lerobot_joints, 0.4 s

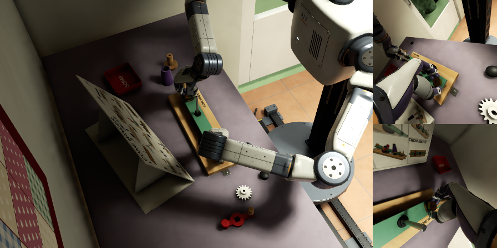R joints 101 21 -110 101 76 -100 129, 526 -118 80, -14 -4 -99, 60 -80 -5, 22, tips 16 27 125, 24 63 126, 6 64 126, -10 40 66, -22 39 60. L joints 66 37 -61 81 106 -94 -78, 526 157 69, -1 0 -100, 51 86 0, 24, tips 15 -26 124, 24 -64 125, 6 -66 125, -10 -40 66, -22 -39 59. Torso joints 618. Base. Camera 866 853 1252, -19 -57 -80, -92 39 -6
{"right_j1.pos": 101.2, "right_j2.pos": 20.7, "right_j3.pos": -110.3, "right_j4.pos": 100.6, "right_j5.pos": 76.4, "right_j6.pos": -100.1, "right_j7.pos": 128.7, "right_grip.pos": 23, "right_thumb_x.pos": 15.5, "right_thumb_y.pos": 26.6, "right_thumb_z.pos": 124.6, "right_index_x.pos": 23.9, "right_index_y.pos": 63.4, "right_index_z.pos": 125.9, "right_middle_x.pos": 6.0, "right_middle_y.pos": 63.7, "right_middle_z.pos": 126.0, "right_ring_x.pos": -9.8, "right_ring_y.pos": 40.5, "right_ring_z.pos": 65.8, "right_little_x.pos": -21.5, "right_little_y.pos": 38.9, "right_little_z.pos": 59.7, "left_j1.pos": 66.4, "left_j2.pos": 37.4, "left_j3.pos": -61.3, "left_j4.pos": 81.4, "left_j5.pos": 106.3, "left_j6.pos": -94.3, "left_j7.pos": -78.4, "left_grip.pos": 25, "left_thumb_x.pos": 15.1, "left_thumb_y.pos": -25.8, "left_thumb_z.pos": 124.2, "left_index_x.pos": 23.9, "left_index_y.pos": -64.4, "left_index_z.pos": 125.3, "left_middle_x.pos": 6.4, "left_middle_y.pos": -65.5, "left_middle_z.pos": 125.4, "left_ring_x.pos": -9.8, "left_ring_y.pos": -40.5, "left_ring_z.pos": 66.2, "left_little_x.pos": -21.6, "left_little_y.pos": -39.2, "left_little_z.pos": 59.4, "t1.pos": 618.2, "forward.pos": 0.0, "left.pos": 0.0, "turn_left.pos": 0.0}

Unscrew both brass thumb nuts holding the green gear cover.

{"right_j1.pos": 103.2, "right_j2.pos": 25.2, "right_j3.pos": -112.4, "right_j4.pos": 108.9, "right_j5.pos": 67.6, "right_j6.pos": -90.9, "right_j7.pos": 113.2, "right_grip.pos": 4, "right_thumb_x.pos": 17.8, "right_thumb_y.pos": 56.8, "right_thumb_z.pos": 113.3, "right_index_x.pos": 21.8, "right_index_y.pos": 49.1, "right_index_z.pos": 120.4, "right_middle_x.pos": 5.4, "right_middle_y.pos": 48.1, "right_middle_z.pos": 118.6, "right_ring_x.pos": -9.7, "right_ring_y.pos": 40.5, "right_ring_z.pos": 61.1, "right_little_x.pos": -20.5, "right_little_y.pos": 40.4, "right_little_z.pos": 54.9, "left_j1.pos": 62.5, "left_j2.pos": 44.2, "left_j3.pos": -59.0, "left_j4.pos": 91.6, "left_j5.pos": 101.4, "left_j6.pos": -80.4, "left_j7.pos": -57.1, "left_grip.pos": 4, "left_thumb_x.pos": 18.2, "left_thumb_y.pos": -55.1, "left_thumb_z.pos": 114.0, "left_index_x.pos": 21.8, "left_index_y.pos": -51.9, "left_index_z.pos": 121.2, "left_middle_x.pos": 5.5, "left_middle_y.pos": -50.1, "left_middle_z.pos": 119.3, "left_ring_x.pos": -9.8, "left_ring_y.pos": -40.5, "left_ring_z.pos": 63.2, "left_little_x.pos": -20.6, "left_little_y.pos": -39.3, "left_little_z.pos": 56.4, "t1.pos": 618.5, "forward.pos": 0.0, "left.pos": 0.1, "turn_left.pos": 0.0}
